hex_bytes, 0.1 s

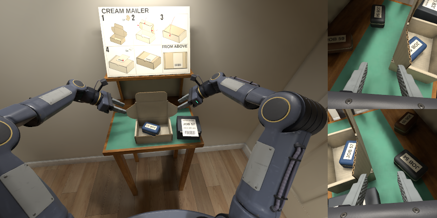R 87 454 547, -72 68 14, 19 0 98, 50. L -214 454 517, 67 68 28, 38 0 -92, 50. Camera 596, 0 67 75, 100 0 0

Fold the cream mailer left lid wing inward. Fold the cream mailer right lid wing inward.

8417B78428797FF79A8B58428418437897FF86F8C2
